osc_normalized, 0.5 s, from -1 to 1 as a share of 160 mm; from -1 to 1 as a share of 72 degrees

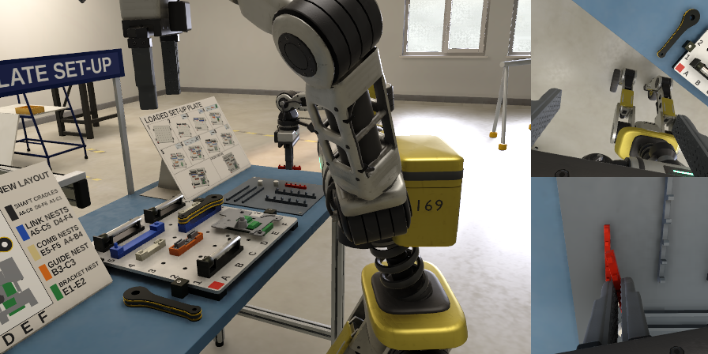R 185 -636 946, 0 -1 -100, 19 98 -1, 6. L 334 226 1314, 0 0 -100, 0 -100 0, 110. Base. Camera 150 864 1403, 7 -95 -31, -100 -6 -4

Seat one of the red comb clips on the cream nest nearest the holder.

[0.497, 0.444, 0.038, 0.001, 0.000, 0.310, 1.00, 0.000, 0.000, 0.000, 0.000, 0.000, 0.000, -1.00, 0.000, 0.000, 0.000]
